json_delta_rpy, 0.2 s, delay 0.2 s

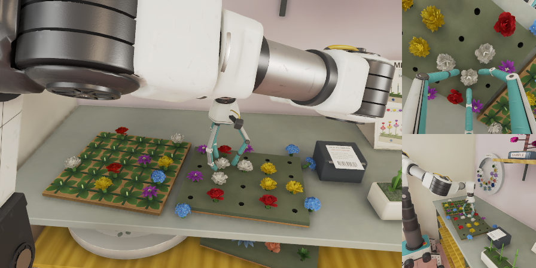R 521 -329 44, 0 0 -100, 4 100 0, 56, tips 0 -34 199, 29 17 199, -30 17 200. Base. Camera -250 -329 604, 85 7 -52, 9 -100 1

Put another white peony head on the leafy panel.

{"arm": {"grip": 0.29, "thumb": {"thumb_x": 0.0, "thumb_y": 2.6, "thumb_z": -0.5}, "index": {"index_x": -2.3, "index_y": -1.1, "index_z": 0.0}, "middle": {"middle_x": 2.7, "middle_y": -1.9, "middle_z": -0.5}}}
